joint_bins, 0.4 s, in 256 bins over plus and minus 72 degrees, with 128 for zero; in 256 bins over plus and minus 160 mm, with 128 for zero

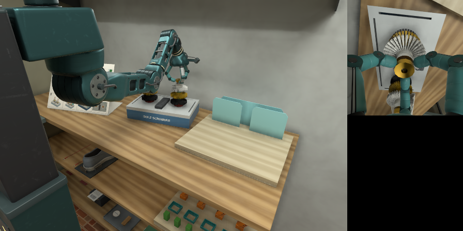R joints -12 68 61 -14 -92 -164, 691 107 1010, 0 0 -100, -99 15 0, 34, tips 0 -25 136, 22 12 135, -23 13 135. Torso joints 557. Base. Camera -215 -488 1366, 73 51 -45, 57 -82 0

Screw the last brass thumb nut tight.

129 128 128 132 128 124 26 128 131 126 123 126 125 133 126 125 128 128 128 128
